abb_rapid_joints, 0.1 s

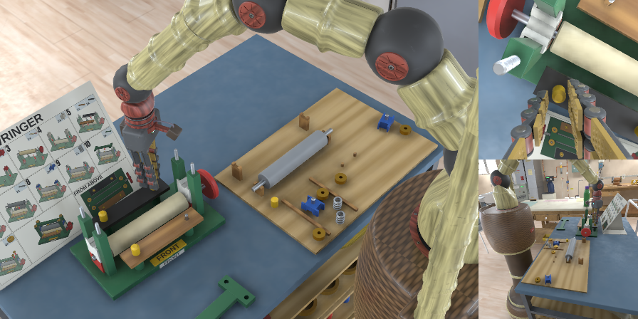R joints -17 44 30 64 0 42 -9, 694 210 969, 0 0 -100, -45 89 0, 25. Torso joints 413. Base. Camera -245 782 2110, 52 -47 -71, -70 -71 -4
MoveAbsJ [-17.5,43.8,29.7,64.3,0.0,42.1,-9.1], vmax, fine, tool0;
g_MoveTo 24.8;
Set_torso [412.9];
Set_base [0.0,0.0,0.0];

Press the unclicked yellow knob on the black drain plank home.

MoveAbsJ [-17.7,43.2,29.6,64.6,0.0,42.5,-8.8], vmax, fine, tool0;
Set_base [0.2,0.1,0.0];
